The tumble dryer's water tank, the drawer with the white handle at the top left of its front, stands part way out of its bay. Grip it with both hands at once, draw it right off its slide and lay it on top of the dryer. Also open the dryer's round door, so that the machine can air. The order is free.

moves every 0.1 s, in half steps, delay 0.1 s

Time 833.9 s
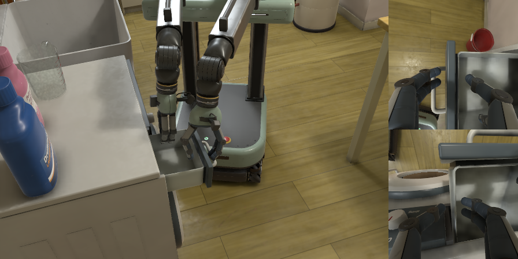C542 R464698463487597480530485406026t500478645i512521646m488521646e473637500 L492697440486593466405477477043t500530646i512470647m488470647e509638485

R501508501t500505500i500496500m500496500 Lt500494500i500505500m500505500
Rt500504500i500496500m500496500 L500502500t500494500i500505500m500505500
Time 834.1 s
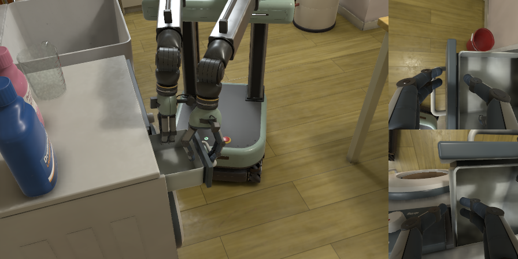C542 R465699463487597480530485406021t500481645i512519646m488519646e473638500 L492698440486593466405477477036t500526646i512473647m488473647e509639485

Rt500505500i500496500m500496500 Lt500494500i500505500m500505500
Rt500504500i500495500m500495500 Lt500494500i500505500m500505500
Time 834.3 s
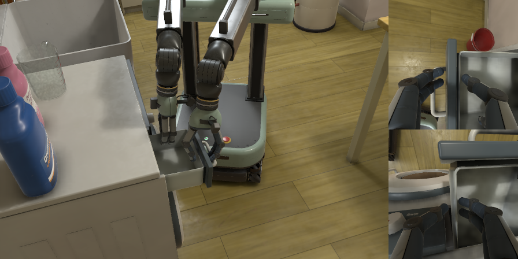C542 R465699463487597480530485406016t500483645i512517646m488517646e473638500 L492698440486593466405477477030t500523646i512476647m488476647e509639485

Rt500504500i500495500m500495500 Lt500494500i500505500m500505500
Rt500504500i500495500m500495500 Lt500494500i500505500m500505500
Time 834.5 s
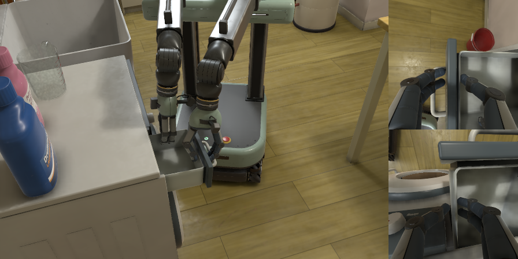C542 R465699463487597480530485406011t500486645i512514646m488514646e473638500 L492698440486593466405477477023t500519646i512479647m488479647e509639485

Rt500504500i500495500m500495500 Lt500494500i500505500m500505500
Rt500504500i500495500m500495500 Lt500498499i500501500m500501500
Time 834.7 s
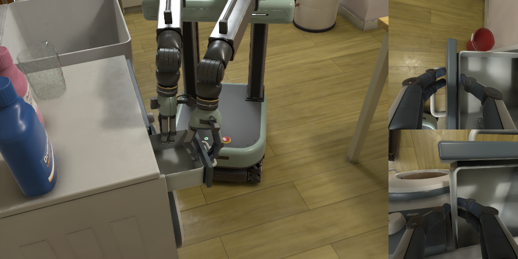C542 R465699463487597480530485406006t500488645i512511646m488511646e473638500 L492698440486593466405477477021t500518646i512480647m488480647e509639485

R506496503t500504500i500495500m500495500 L507496504t500486493i500510496m500510496
R519494506500500497500t500504500i500498500m500498500 L519494506501500499500t500475487i500519492m500519492
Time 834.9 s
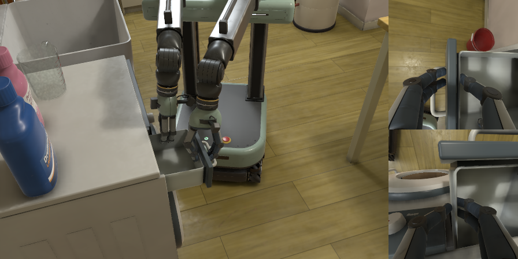C542 R465699463487597480530485406001t500491645i512509647m488509647e473638500 L492698440486593466405477477020t500517646i512480647m488480647e509639485

R536492512t500501500 L537490510501500496500t500469482i500524489m500524489
R551490515500500494500t500512493i500490495m500490495 L551484513503500494500m500523490
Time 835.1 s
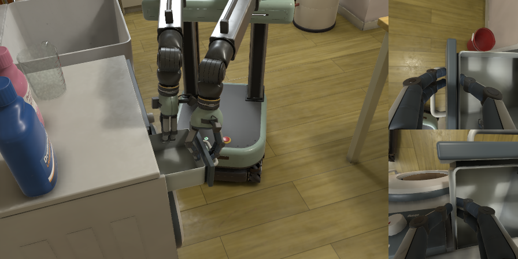C542 R467699464488597480530484406001t500491646i512509647m488509647e475637501 L495698441487593466405479477017t500516645i512481646m488481646e510639485

R567488519501502493500t500522486i500482490m500481490 L566482518501502493500m500523490
R580488523504502490500t500528482i500476487m500476487 L579478522503502491500
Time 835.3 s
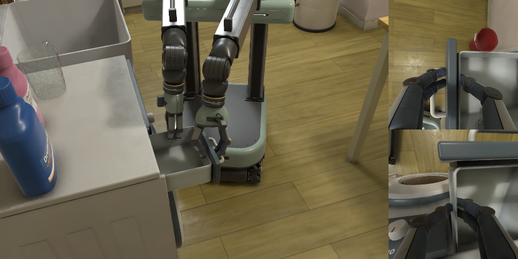C542 R473698465490597480530484406000t500493644i512508646m488508646e478637502 L500696442489594467405481477017t500516645i512482646m488482646e514637486

R593486527503502491500t500526483i500477488 L591480525503502491500
R604488529503500491500 L603480528501500493500
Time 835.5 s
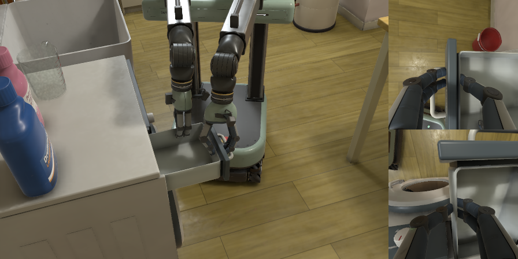C542 R481697467492598481528484405000t500494644i512507646m488507646e484636504 L508695444492594468404484478017t500516645i512482646m488482646e519636488

R610490532i500478488 L610486532
R613494532 L613490532
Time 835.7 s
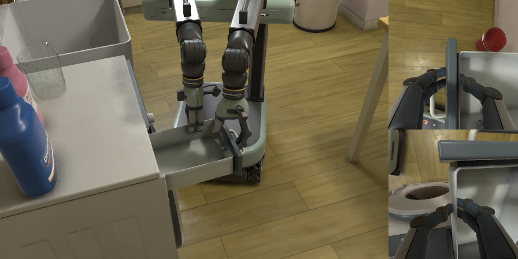C542 R491696470494598482528484405000t500494644i512507646m488507646e491635506 L517694447494595468404486477017t500516645i512482646m488482646e527635491

R613494532 L613492532
R611492533 L611490533
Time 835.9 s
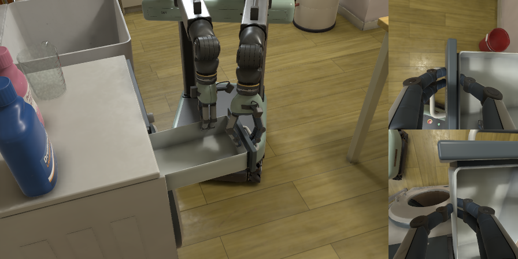C542 R501696473494598482528484405000t500494644i512507646m488507646e499635508 L528693450494595468404486477017t500516645i512482646m488482646e535634494

R596470532 L596468532
R572438532 L573438530
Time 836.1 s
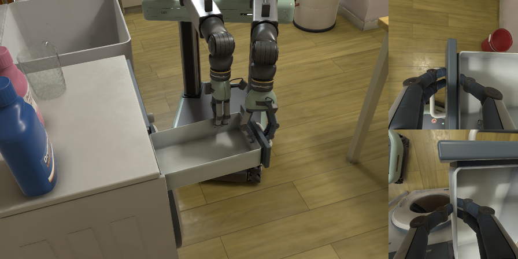C542 R510695475494598482528484405000t500494644i512507646m488507646e507634511 L537692453494595468404486477017t500516645i512482646m488482646e543633497

R539408526 L538408524
R509390520 L509392520
